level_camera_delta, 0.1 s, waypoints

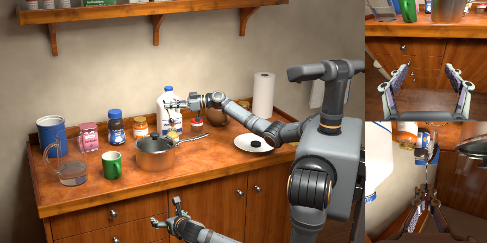R -74 717 1809, -99 11 1, 0 9 -100, 2. L -73 952 1295, -43 35 83, 89 0 46, 88. Camera 925, 0 40 92, 100 1 0

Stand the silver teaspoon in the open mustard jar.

R500540500501500499498 L500499500500501500500
